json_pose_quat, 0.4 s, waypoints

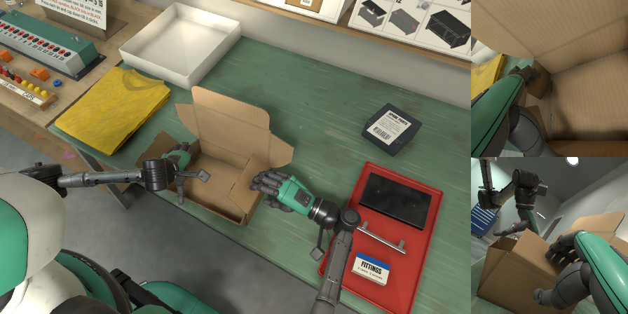R 484 -141 83, -1 82 -57, -1 57 82, 51, tips 15 14 125, 22 80 125, 4 80 125, -13 80 122, -27 82 110. L 439 73 58, 0 0 -100, -91 -42 0, 96, tips 15 37 106, 21 -129 107, 4 -130 108, -13 -131 104, -31 -125 83. Base. Camera 141 -317 838, 45 33 -83, 51 -86 -6
{"right": {"position": [0.484, -0.141, 0.083], "rotation": [0.002, 0.007, -0.887, -0.462], "gripper": 0.051, "thumb": [0.015, 0.014, 0.125], "index": [0.022, 0.080, 0.125], "middle": [0.004, 0.080, 0.125], "ring": [-0.013, 0.080, 0.122], "little": [-0.027, 0.082, 0.110]}, "left": {"position": [0.439, 0.073, 0.058], "rotation": [0.000, 0.843, -0.538, 0.003], "gripper": 0.096, "thumb": [0.015, 0.037, 0.106], "index": [0.021, -0.129, 0.107], "middle": [0.004, -0.130, 0.108], "ring": [-0.013, -0.131, 0.104], "little": [-0.031, -0.125, 0.083]}, "base": [0.000, 0.000, 0.000]}

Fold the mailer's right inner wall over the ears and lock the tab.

{"right": {"position": [0.483, -0.121, 0.084], "rotation": [0.002, 0.008, -0.917, -0.399], "gripper": 0.020, "thumb": [0.016, 0.028, 0.121], "index": [0.021, 0.072, 0.125], "middle": [0.004, 0.075, 0.124], "ring": [-0.013, 0.078, 0.122], "little": [-0.027, 0.080, 0.110]}, "left": {"rotation": [0.003, 0.843, -0.538, 0.002], "thumb": [0.015, 0.036, 0.106], "index": [0.021, -0.130, 0.108], "middle": [0.004, -0.131, 0.108], "ring": [-0.012, -0.130, 0.105], "little": [-0.031, -0.125, 0.084]}}
